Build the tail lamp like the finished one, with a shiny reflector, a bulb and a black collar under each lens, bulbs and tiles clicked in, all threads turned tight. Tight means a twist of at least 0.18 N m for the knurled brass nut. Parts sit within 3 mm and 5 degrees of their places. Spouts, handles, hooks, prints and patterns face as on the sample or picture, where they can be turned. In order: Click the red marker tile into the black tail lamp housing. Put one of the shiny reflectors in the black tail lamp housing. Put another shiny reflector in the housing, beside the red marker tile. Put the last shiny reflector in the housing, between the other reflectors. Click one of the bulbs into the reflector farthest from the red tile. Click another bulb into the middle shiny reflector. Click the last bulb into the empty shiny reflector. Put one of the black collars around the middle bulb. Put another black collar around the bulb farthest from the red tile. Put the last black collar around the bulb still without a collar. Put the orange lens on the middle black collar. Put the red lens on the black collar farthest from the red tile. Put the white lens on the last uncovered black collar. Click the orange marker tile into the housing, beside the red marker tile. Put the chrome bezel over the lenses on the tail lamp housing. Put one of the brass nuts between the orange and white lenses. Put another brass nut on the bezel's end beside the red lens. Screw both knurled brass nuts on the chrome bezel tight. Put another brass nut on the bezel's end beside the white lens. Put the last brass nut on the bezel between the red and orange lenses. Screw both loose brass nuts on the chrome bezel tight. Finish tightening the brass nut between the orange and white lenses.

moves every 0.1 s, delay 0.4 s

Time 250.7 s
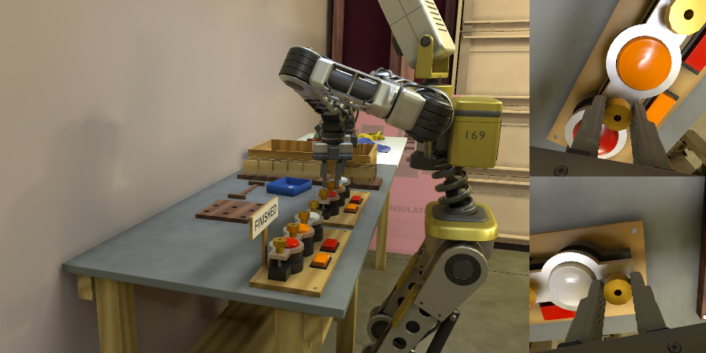C513 R565583634500600500551500586026e606511691 L550584589500600500595500468025e522501528

R500500498499520500500 L499499499500520500500
R500500498499519500500 L499499499500519500500
R500501498499519500500 L499499499500519500500
R500501498499521500500e499497499 L499499499500521500500
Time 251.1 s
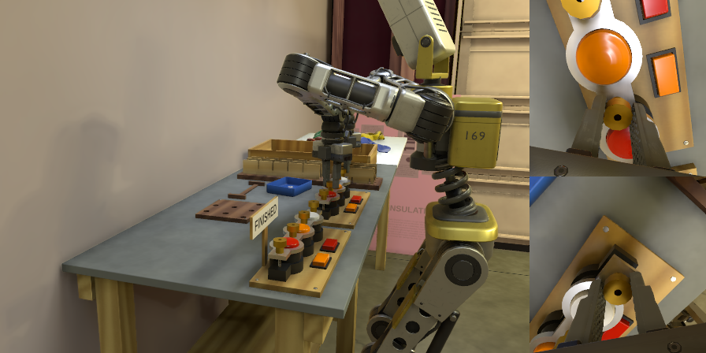C513 R565583635500600501590500543026e607511691 L550584589500600500561500421024e521504528

R500501498499534500500 L499499499500534500500
R500501498499544500500 L499499499500544500500
R500501498499532500500 L499499499500532500500
R500501498500513500500
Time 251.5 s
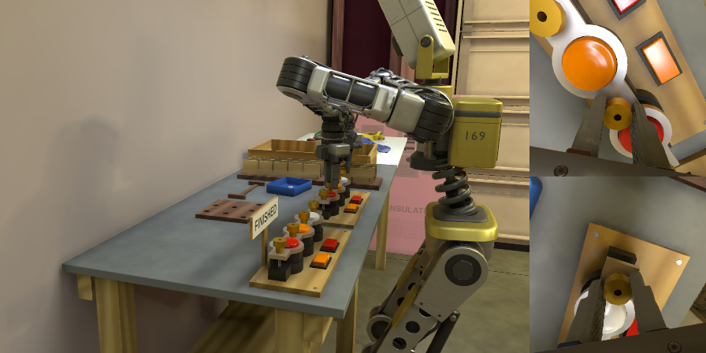C513 R565583635500600500599500511026e606511691 L550584589500600500532500405024e520505527

L499499499500502500500
hold
hold
R500500500500500500500
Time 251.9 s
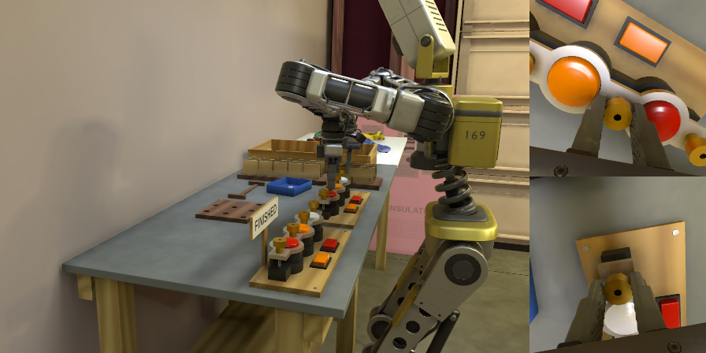C513 R565583635500600500595500469026e606511691 L550584589500600500489500401024e520507527

hold
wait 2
R500500499499476500510 L499499499500476500510
R500500498499452500509 L499499499500453500500
R500500499500443500500e499501500 L499499500500443500500
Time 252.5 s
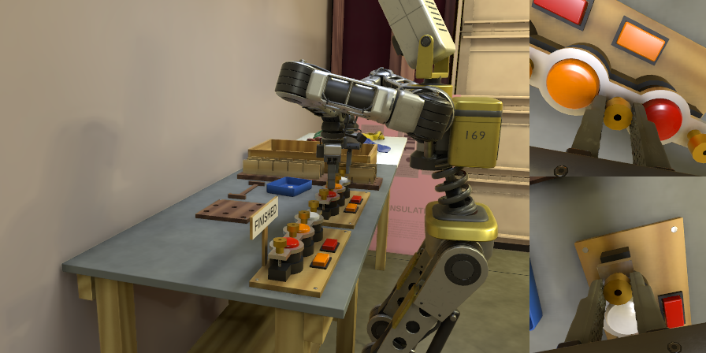C513 R565583635500600501595500468026e606511691 L550584589500600500489500401024e520507527

R500501500500443500500 L500500500500442500500
R500501500500443500500e499498499 L500500501500443500500e503491503
R500500500500443501500 L501500500500443500500
R500499500500443501500 L500500500500443500500
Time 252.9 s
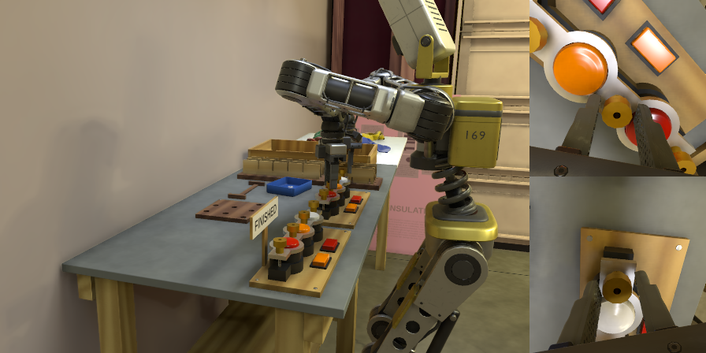C513 R565583634500600500595500532035e606512691 L550584589500600500551500414034e520506527

R500500500500445500500 L500500500500445500500
R499500500500458500500e499498499 L500500500500458500500
R499500500500472500500 L500500500500473500500e503493502
R500500500500480500500 L500500500500480500500
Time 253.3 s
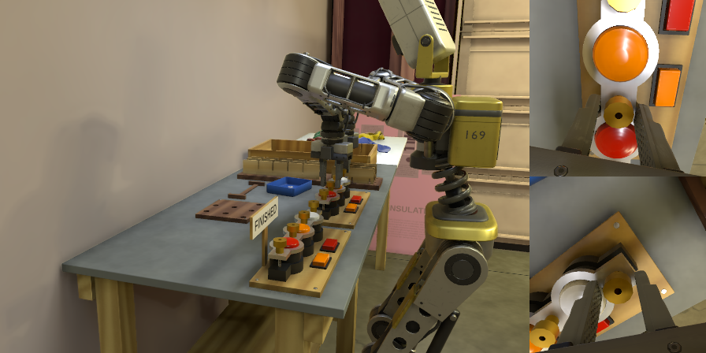C513 R565584634500600500540500591035e607512691 L550584589500600500598500480034e521502528

R500500500500482500500 L500500500500481500500
R500500500500482500500 L500500500500481500500
R500500500500479500500 L500500500500479500500
R500500500500466500500 L500500500500466500500
